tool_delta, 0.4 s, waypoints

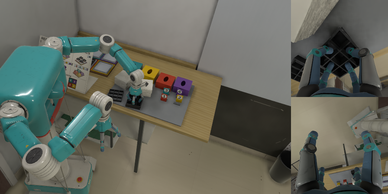R -108 887 638, 0 100 0, -10 0 99, 126, tips 0 -73 124, 73 0 123, 0 73 123, -72 0 123. L 35 1164 1143, 0 100 0, 99 0 -17, 47, tips 0 30 124, 30 0 123, 0 -30 123, -30 0 123. Base. Camera 2023, 7 70 71, 100 -9 0

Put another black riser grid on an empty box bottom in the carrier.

R500500500500500500499t500500500i500500500m500499500r500500500 L500500500500500500488t500493500i495500500m500505500r505500500 B500500500
